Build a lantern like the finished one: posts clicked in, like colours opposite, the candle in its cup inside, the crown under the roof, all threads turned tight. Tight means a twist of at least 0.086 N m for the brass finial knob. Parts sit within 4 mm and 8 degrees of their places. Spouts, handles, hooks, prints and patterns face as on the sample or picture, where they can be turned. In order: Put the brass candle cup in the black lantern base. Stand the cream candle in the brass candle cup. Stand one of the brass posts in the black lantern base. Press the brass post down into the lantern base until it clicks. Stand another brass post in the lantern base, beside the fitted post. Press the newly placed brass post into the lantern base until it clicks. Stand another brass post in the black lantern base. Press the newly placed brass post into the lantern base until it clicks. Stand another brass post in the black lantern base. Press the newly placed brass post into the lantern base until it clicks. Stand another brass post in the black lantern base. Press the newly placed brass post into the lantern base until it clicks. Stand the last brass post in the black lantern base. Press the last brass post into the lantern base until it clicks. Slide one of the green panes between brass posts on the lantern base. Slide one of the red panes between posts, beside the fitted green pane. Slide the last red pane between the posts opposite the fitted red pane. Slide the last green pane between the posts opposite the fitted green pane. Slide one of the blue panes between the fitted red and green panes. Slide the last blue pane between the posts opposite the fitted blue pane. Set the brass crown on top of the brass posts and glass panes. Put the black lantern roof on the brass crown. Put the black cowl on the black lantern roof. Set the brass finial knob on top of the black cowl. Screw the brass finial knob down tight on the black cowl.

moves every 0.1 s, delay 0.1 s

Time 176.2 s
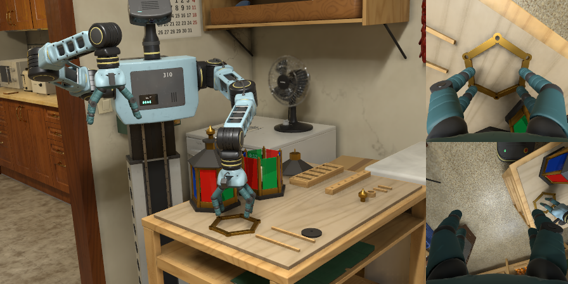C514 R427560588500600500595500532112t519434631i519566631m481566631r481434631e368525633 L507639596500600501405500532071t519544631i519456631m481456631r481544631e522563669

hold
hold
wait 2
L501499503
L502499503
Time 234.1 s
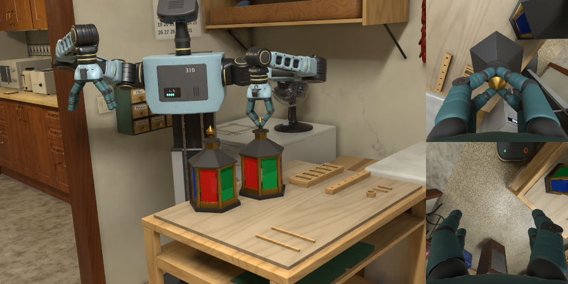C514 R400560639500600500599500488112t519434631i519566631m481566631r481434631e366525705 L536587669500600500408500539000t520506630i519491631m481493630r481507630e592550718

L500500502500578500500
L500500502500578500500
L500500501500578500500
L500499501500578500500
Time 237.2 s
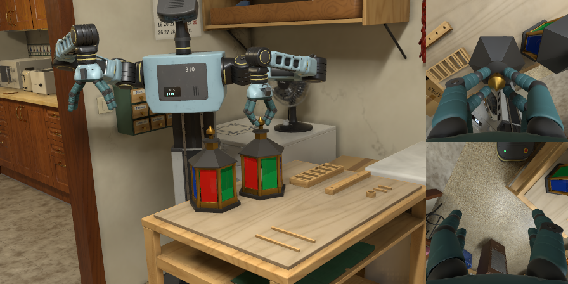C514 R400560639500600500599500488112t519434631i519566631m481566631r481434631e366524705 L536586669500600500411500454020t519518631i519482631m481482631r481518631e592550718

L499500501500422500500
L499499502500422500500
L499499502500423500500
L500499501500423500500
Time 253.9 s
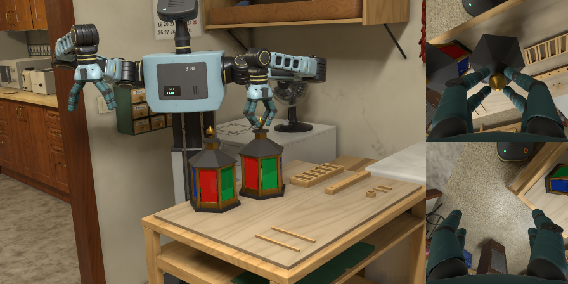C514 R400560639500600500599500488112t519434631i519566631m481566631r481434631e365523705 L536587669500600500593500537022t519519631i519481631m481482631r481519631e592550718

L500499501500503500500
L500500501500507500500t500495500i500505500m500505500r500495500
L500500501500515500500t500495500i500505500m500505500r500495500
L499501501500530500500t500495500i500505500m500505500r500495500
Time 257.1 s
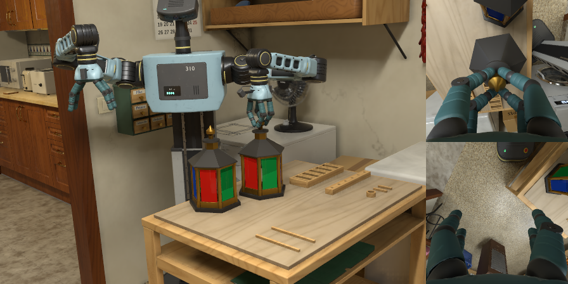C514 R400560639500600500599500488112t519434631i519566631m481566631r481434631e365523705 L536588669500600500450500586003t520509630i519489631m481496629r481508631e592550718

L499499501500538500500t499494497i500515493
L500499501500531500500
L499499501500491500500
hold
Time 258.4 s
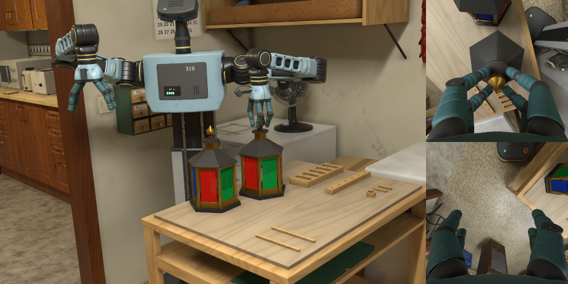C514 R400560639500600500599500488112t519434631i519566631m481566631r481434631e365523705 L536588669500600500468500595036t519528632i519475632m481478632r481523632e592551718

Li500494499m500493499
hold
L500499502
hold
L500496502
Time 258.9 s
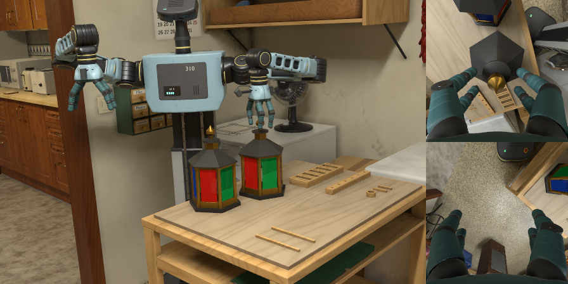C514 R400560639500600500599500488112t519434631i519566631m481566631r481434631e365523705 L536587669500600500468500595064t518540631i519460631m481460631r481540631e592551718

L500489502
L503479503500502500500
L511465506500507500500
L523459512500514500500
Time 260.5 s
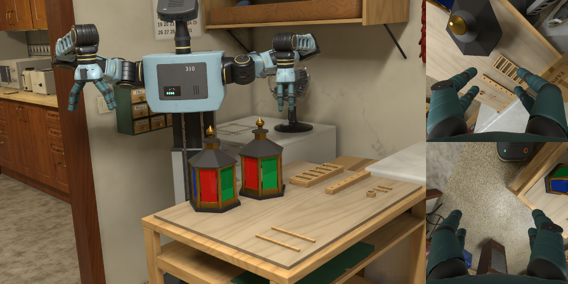C514 R400560639500600500599500488112t519434631i519566631m481566631r481434631e366523705 L560576682500600500517500599064t518540631i519460631m481460631r481540631e592531751

hold
L500500501
hold
hold
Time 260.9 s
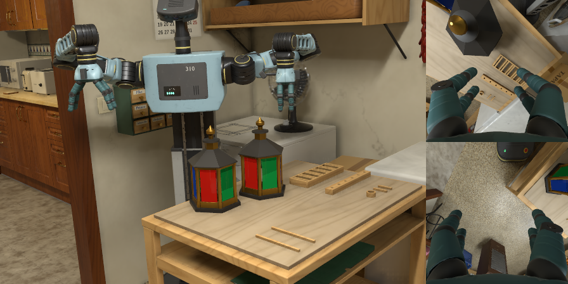C514 R400560639500600500599500488112t519434631i519566631m481566631r481434631e366523705 L560576682500600500517500599064t518540631i519460631m481460631r481540631e592531751

hold
hold
hold
hold
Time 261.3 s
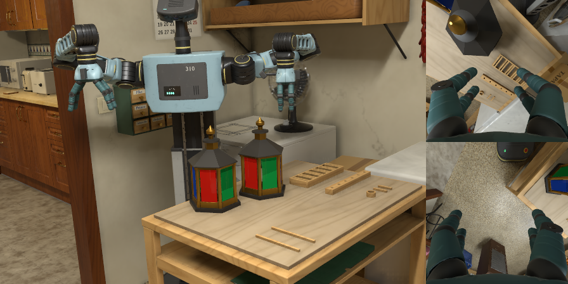C514 R400560639500600500599500488112t519434631i519566631m481566631r481434631e366523705 L560576682500600500517500599064t518540631i519460631m481460631r481540631e592531751

hold
hold
hold
hold
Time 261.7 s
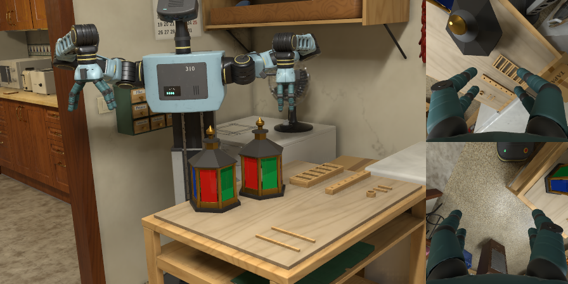C514 R400560639500600500599500488112t519434631i519566631m481566631r481434631e366523705 L560576682500600500517500599064t518540631i519460631m481460631r481540631e592531751

done
